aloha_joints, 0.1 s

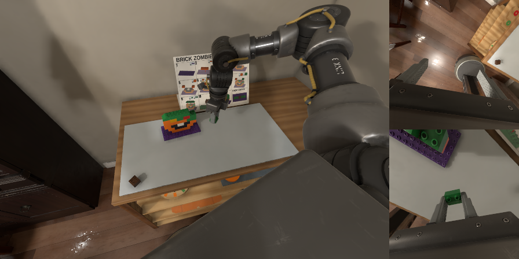R joints 108 48 -118 110 -73 6 -62, 486 -356 123, 0 0 -100, 52 -85 0, 31. L joints 147 39 -138 95 -82 40 131, 495 405 376, 0 0 -100, 0 -100 0, 110. Torso joints 680. Base. Head -30 50. Camera 117 -39 611, 56 -32 -77, -50 -87 0
[2.561, 0.678, -2.410, 1.656, -1.422, 0.699, 2.281, 1.00, 1.878, 0.839, -2.056, 1.918, -1.269, 0.108, -1.078, 0.28, 0.680, 0.000, 0.000, 0.000, -0.524, 0.873]

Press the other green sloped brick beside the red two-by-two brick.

[2.560, 0.680, -2.410, 1.658, -1.421, 0.697, 2.282, 1.00, 1.904, 0.683, -2.054, 1.732, -1.270, 0.210, -1.497, 0.00, 0.681, 0.000, 0.000, 0.000, -0.523, 0.873]
